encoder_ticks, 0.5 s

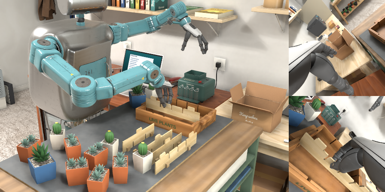R joints 79 19 -73 90 83 -58 -24, 498 48 97, 10 9 -99, 7 99 10, 0, tips 15 40 125, 21 54 125, 4 54 125. L joints 93 81 -60 114 80 -82 31, 468 400 264, 0 0 -100, -100 0 0, 96, tips 15 12 123, 21 -106 124, 4 -106 125. Torso joints 294. Base. Camera 1147 -1203 695, -48 79 -37, 85 52 1
2943,2268,1217,3067,2987,1385,1774,0,15,40,125,21,54,125,4,54,125,3109,2974,1371,3345,2960,1110,2406,96,15,12,123,21,-106,124,4,-106,125,294,0,0,2048

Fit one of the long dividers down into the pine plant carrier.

2917,2267,1186,3055,2965,1424,1760,0,15,50,121,21,47,123,4,50,124,3110,2974,1371,3345,2961,1109,2406,96,15,12,123,21,-106,124,4,-106,125,293,0,0,2048
